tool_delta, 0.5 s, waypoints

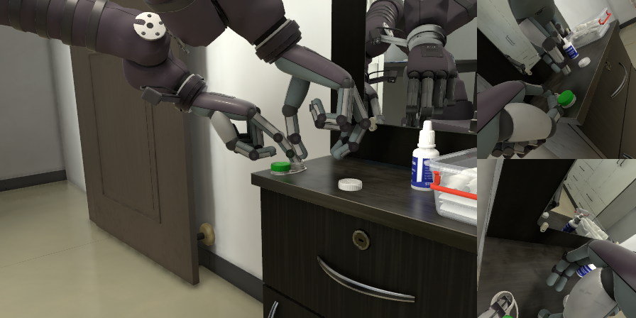R 112 125 615, 2 100 3, 100 -2 1, 34, tips 15 17 139, 24 67 141, 6 67 141, -9 32 70, -23 32 62. L 13 177 692, 28 96 -5, -95 28 13, 0, tips 35 -88 105, 29 -119 139, 5 -31 67, -9 -29 61, -21 -31 56. Camera 789, -1 21 98, 100 4 0

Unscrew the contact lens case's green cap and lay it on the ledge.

R494513498500500504501t500500500i501500500r500501500l500500500 L521478515498491476500t500500500i500507503m500500500r500500500l500500500
